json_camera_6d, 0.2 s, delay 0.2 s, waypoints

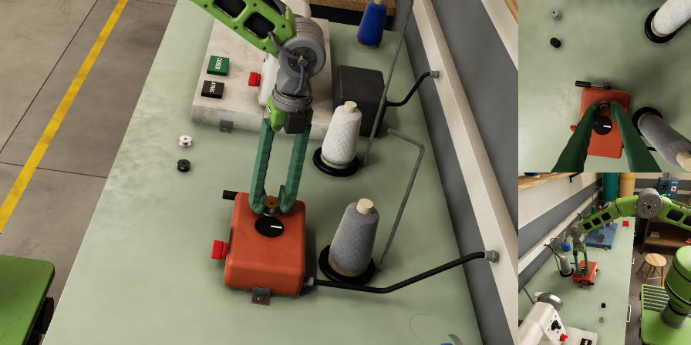R 24 52 1226, -13 78 61, 97 -3 25, 30. Camera 886, 13 -78 -61
{"arm": {"position": [0.024, 0.052, 1.226], "rotation": [-0.208, -0.627, 0.751, 0.969, -0.027, 0.246], "gripper": 0.030}}

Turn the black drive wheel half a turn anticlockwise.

{"arm": {"position": [0.025, 0.049, 1.224], "rotation": [-0.214, -0.625, 0.751, 0.968, -0.033, 0.249], "gripper": 0.038}}
